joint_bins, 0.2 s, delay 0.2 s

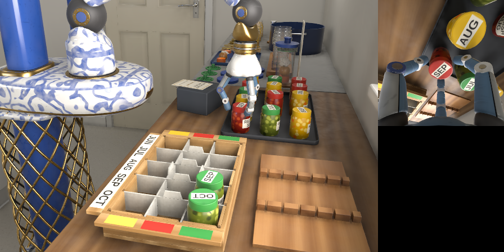R joints -11 38 -20 104 19 41 -20, 521 -37 74, 0 0 -100, 100 0 0, 57, tips 0 -37 147, 32 18 147, -32 18 146. Torso joints 581. Base. Camera 612 -1012 427, -22 89 -39, 97 24 0

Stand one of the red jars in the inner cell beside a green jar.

128 128 128 128 128 128 128 79 128 130 128 127 127 128 129 127 128 128 128 128 128
